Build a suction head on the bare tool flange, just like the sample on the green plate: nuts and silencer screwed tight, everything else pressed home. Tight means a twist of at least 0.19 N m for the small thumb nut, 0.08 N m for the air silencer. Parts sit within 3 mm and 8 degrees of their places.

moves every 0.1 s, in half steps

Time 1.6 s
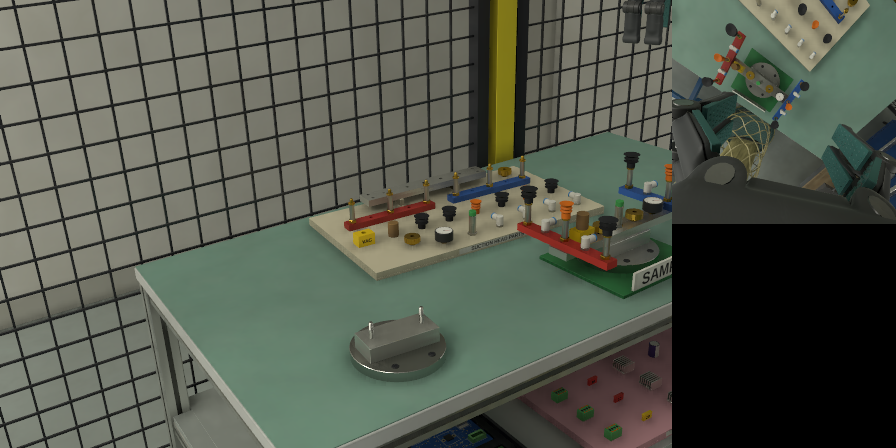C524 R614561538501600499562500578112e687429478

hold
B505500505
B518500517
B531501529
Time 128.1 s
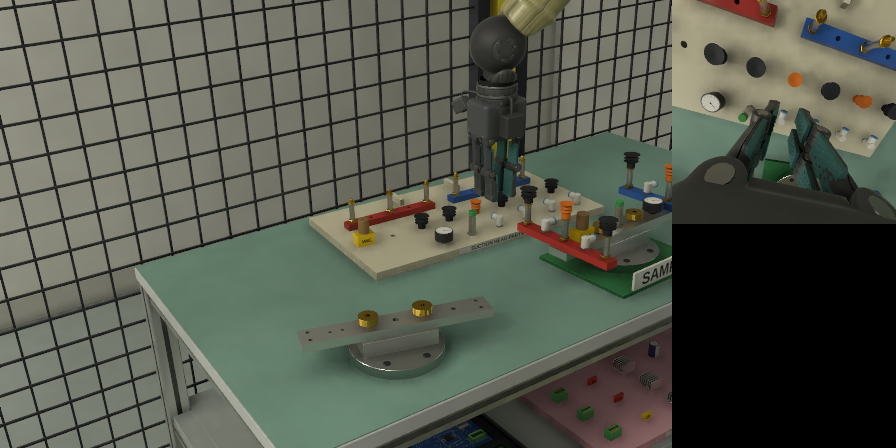C524 R560622554500600500589500545024e648482555

R500502500
R500510500
R500524500
R499542498
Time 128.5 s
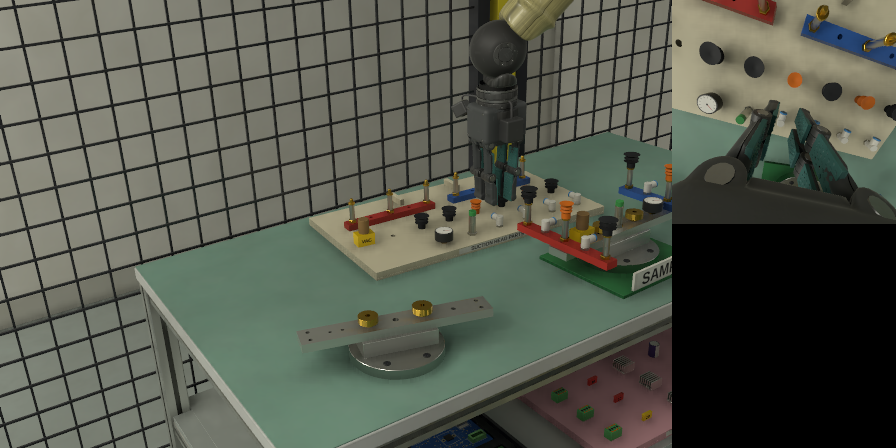C524 R560625554500600500589500545024e647483556

R499552498
R500546500e483528507
R500528500
R502512499
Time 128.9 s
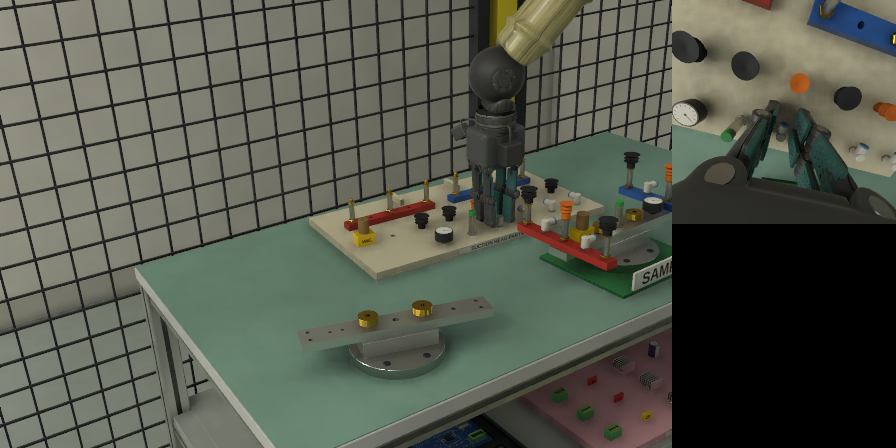C524 R560634554500600500589500545024e643489556

hold
hold
R500500500500500500476
hold
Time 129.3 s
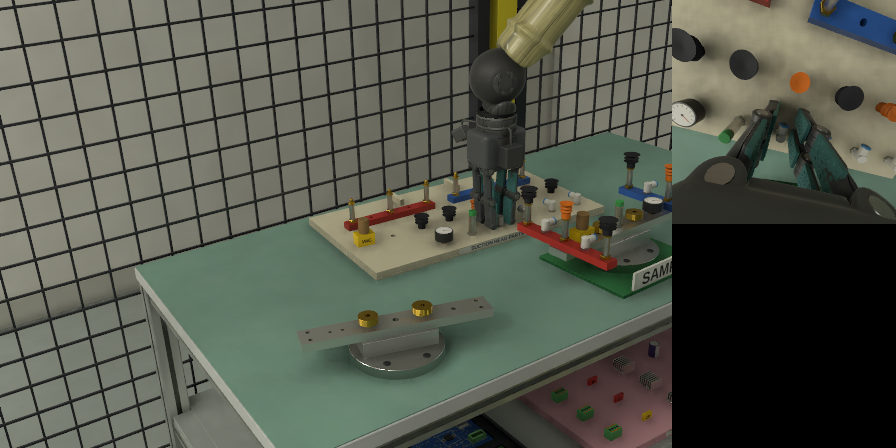C524 R560634554500600500589500545019e642489556

hold
hold
hold
hold
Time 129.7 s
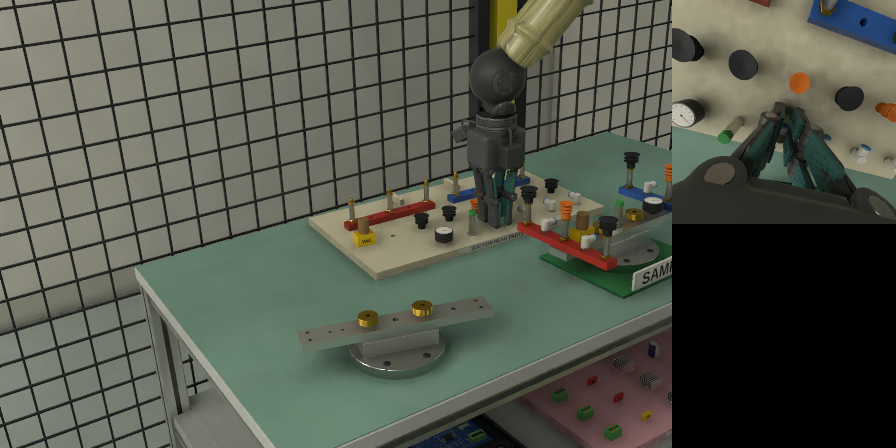C524 R560634554500600500589500545010e642489556

R499486498
R497472499
R492450501
R480436504
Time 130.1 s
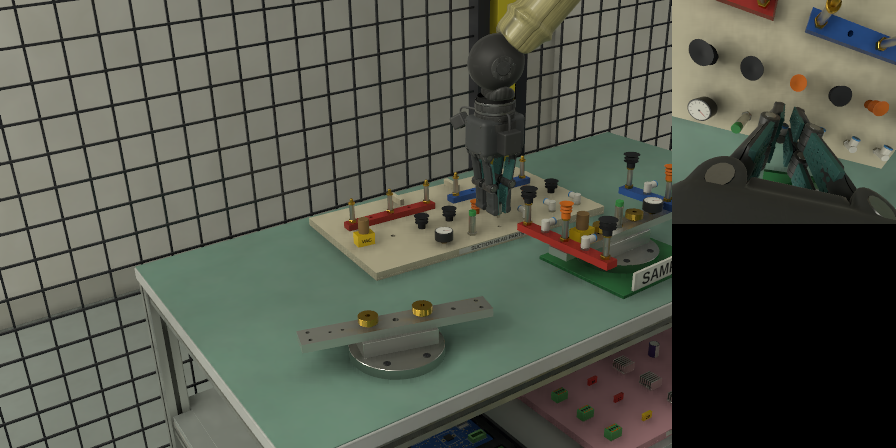C524 R558627554500600500589500545010e644485556

R454432509e505488496
R430442512e486510497
R414458516
R408470517
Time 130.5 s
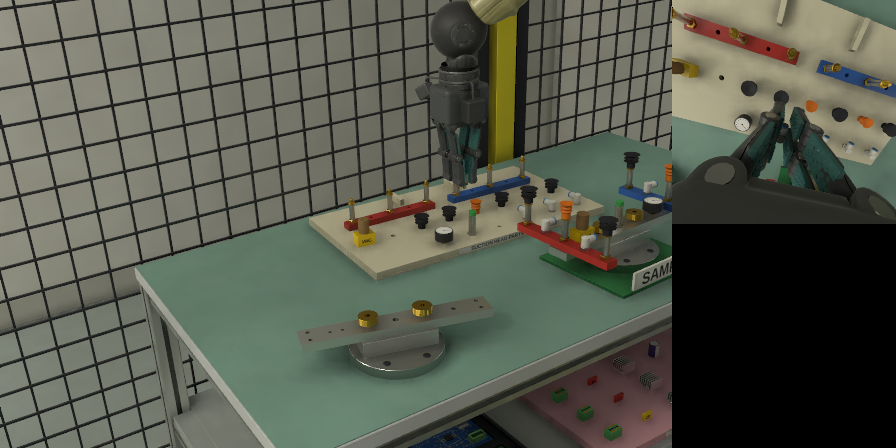C524 R543615557501600500589499545010e642486554

R403478516
R402486519e443550486
R400496519
R403508521
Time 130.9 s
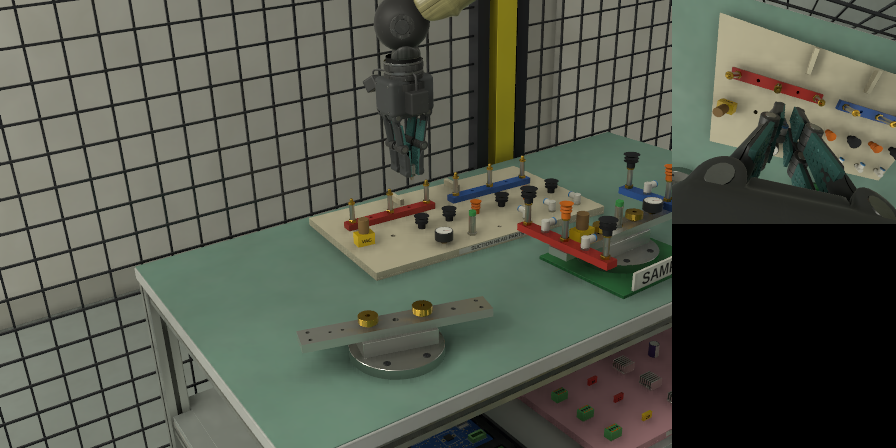C524 R524613561501600499589499545010e629497550

R408522517501498502500
R419534512
R446550510
R474558506e475554497
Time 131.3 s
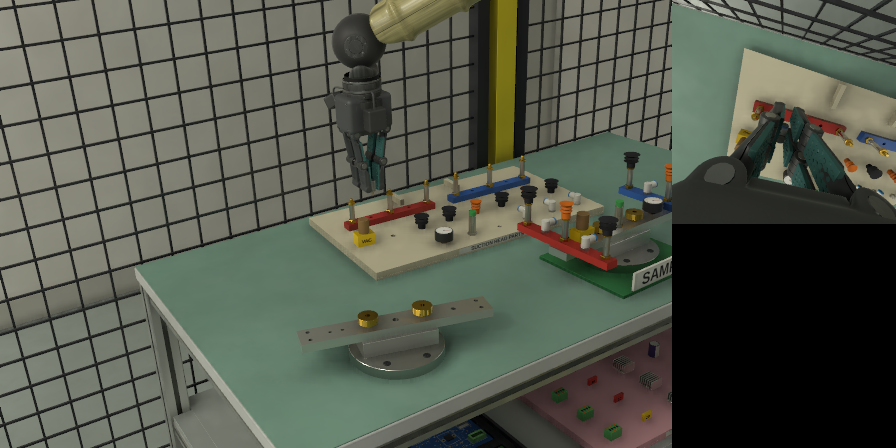C524 R507621564501600499589499546010e615512544

R493550503
R498534501
R499516498
hold
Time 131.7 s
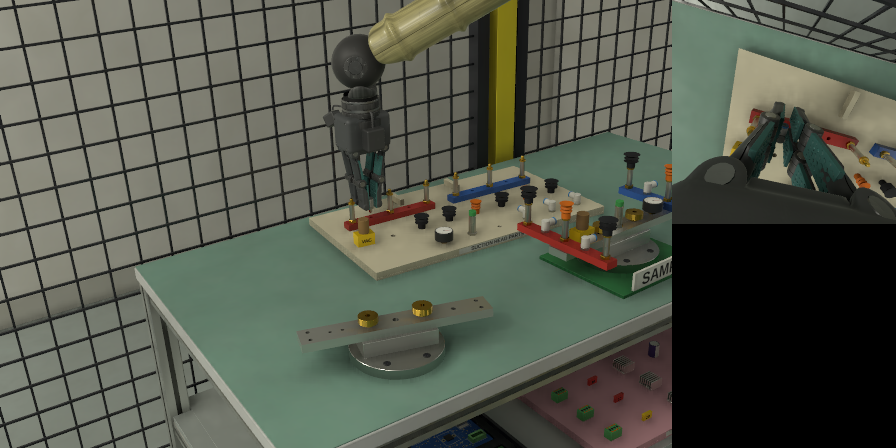C524 R506628564500600499589500546010e613518545

hold
hold
R501506502500502500500
R501512502
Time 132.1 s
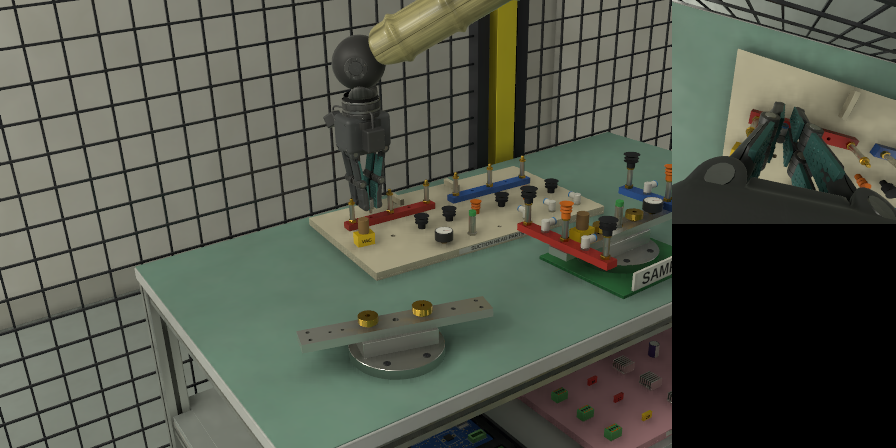C524 R506628565500600499589500545010e613518545

R500514500
R500512500
R502512499
R502514499
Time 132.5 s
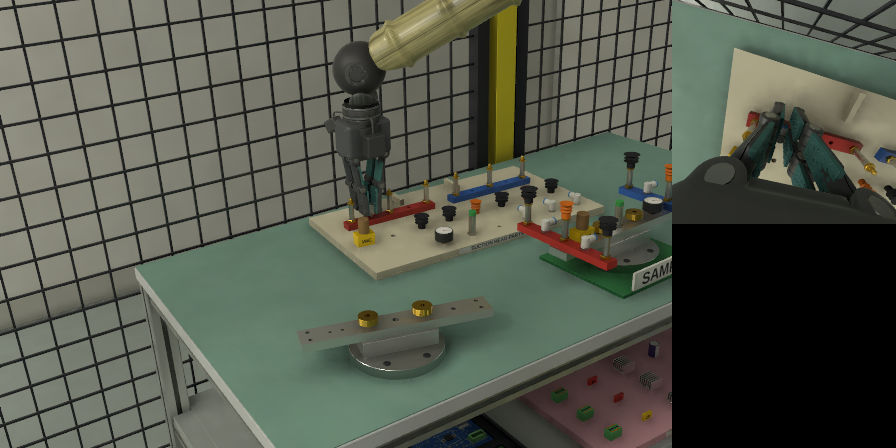C524 R506631565500600499589500545010e613520545

R502516499
R502518499
hold
hold
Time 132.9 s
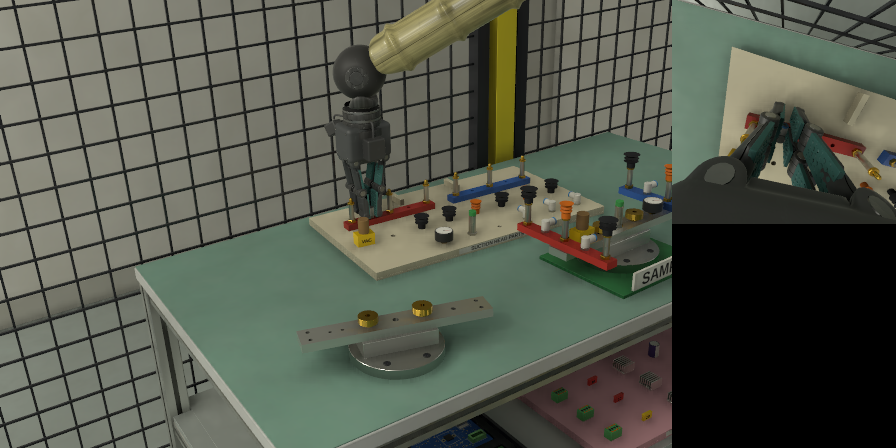C524 R506632565500600499589500545010e612521545

R502510499
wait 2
R502504499
R502500499500500500514
R502500499500500500511
hold
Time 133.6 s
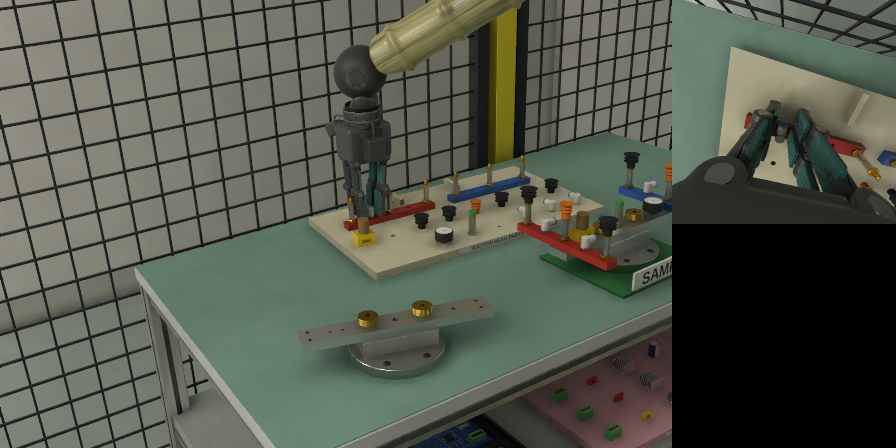C524 R507632565500600499589500545024e613521545

hold
R500496500
R500486500
R502472499
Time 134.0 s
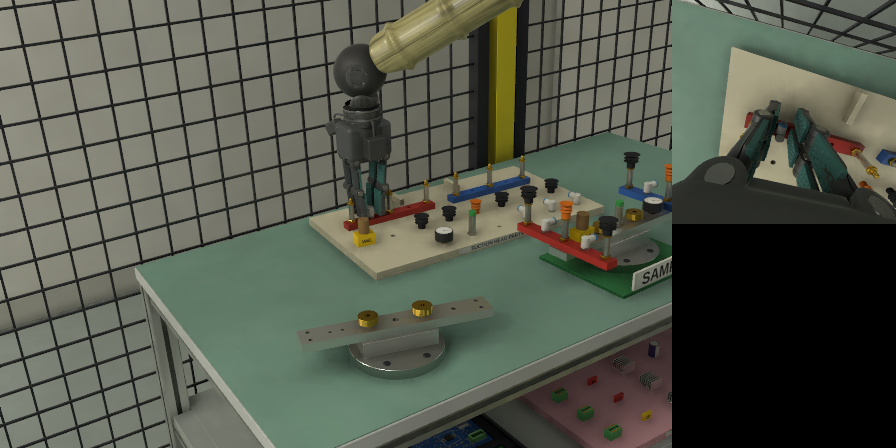C524 R507631565500600499589500545021e613520545

R504450499
R512432498500500500503e522454507
R540434497e541436518
R569446497e560422528
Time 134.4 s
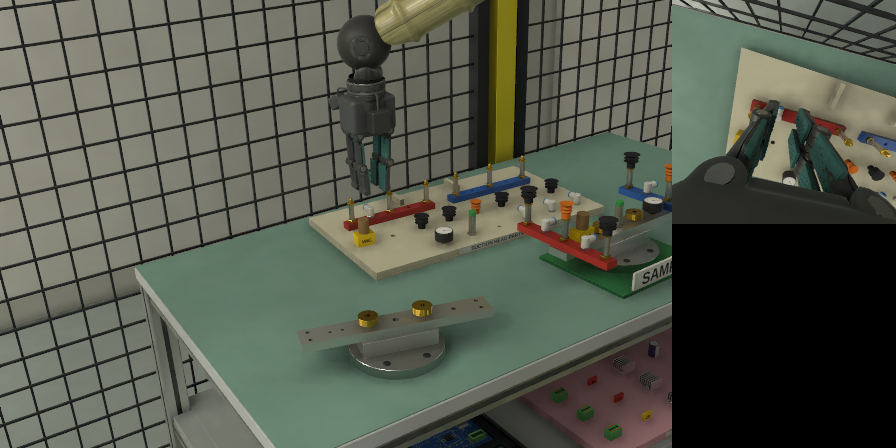C524 R511619564500600500589500545024e618509546

R590460495e573420532
R600474493e576426530
R604486492e576436529
R606494491e575444527
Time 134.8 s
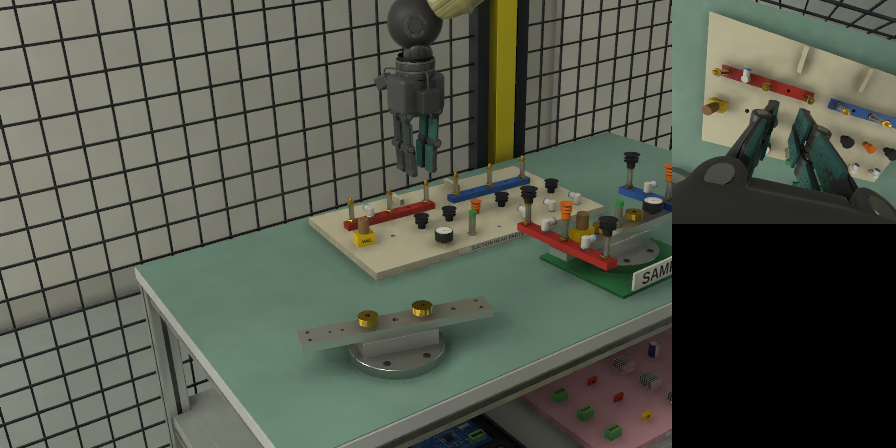C524 R528613563499600500589501545024e635493553

R606500491e571452524
R605506494e569458523
R604512492e566464520
R602518492e560470517
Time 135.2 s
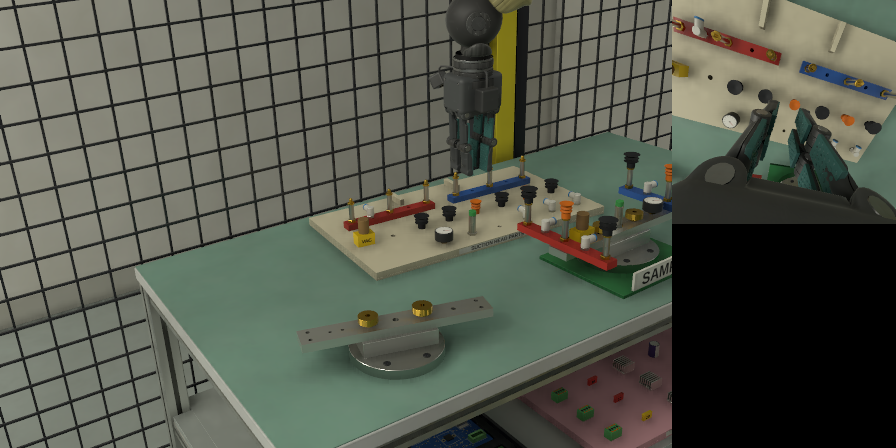C524 R551613562499600500589501545024e650482557

R596528493e551480516
R581534494e537488513
R554534496e519500510
R526526496
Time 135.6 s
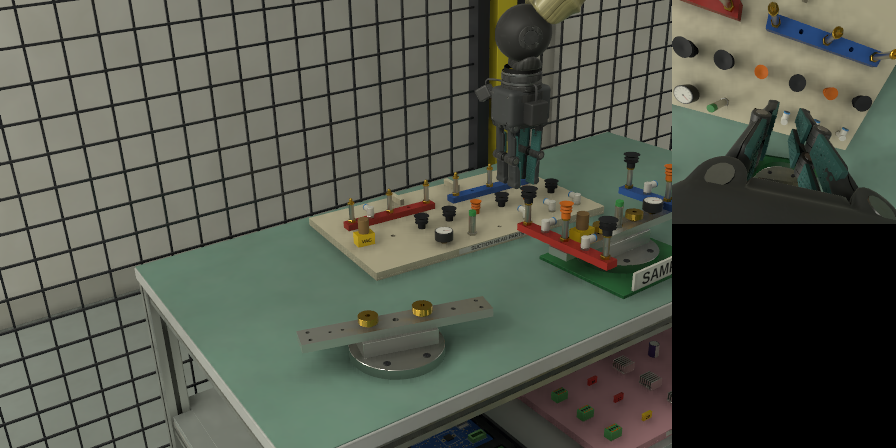C524 R571620560499600499589501545024e659479560

R508516499
hold
hold
hold
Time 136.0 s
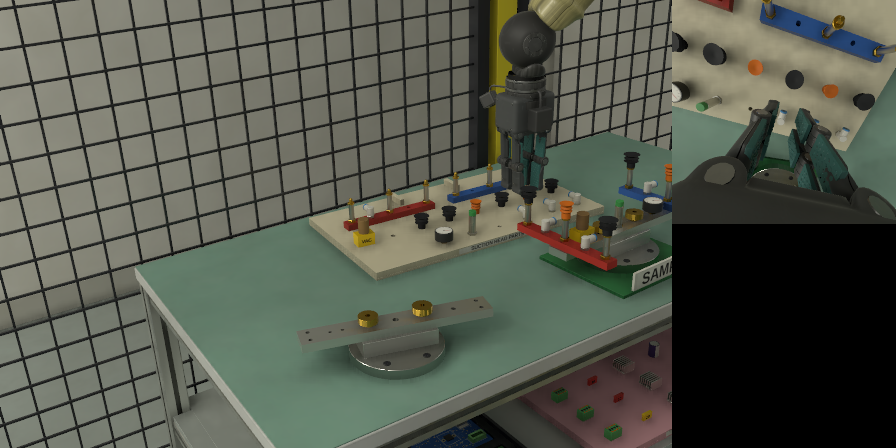C524 R572622560500600499589500545024e658480561

R499510498
R499524498
R499542498501500497500
R499550498e472528505
